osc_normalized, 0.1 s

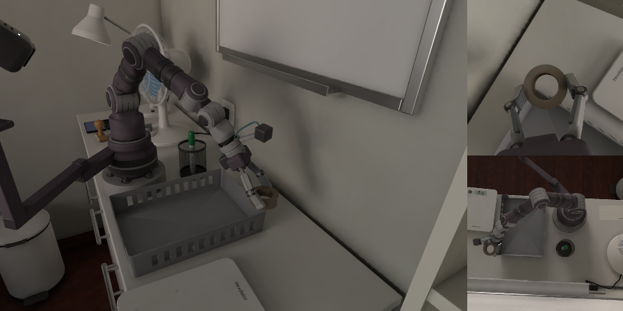R 384 -121 126, 58 0 -82, -1 -100 0, 58. Camera 465 -639 475, -24 86 -45, 96 28 2

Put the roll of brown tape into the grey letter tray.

[-0.128, 0.010, -0.058, 0.000, -0.008, 0.028, -0.11]
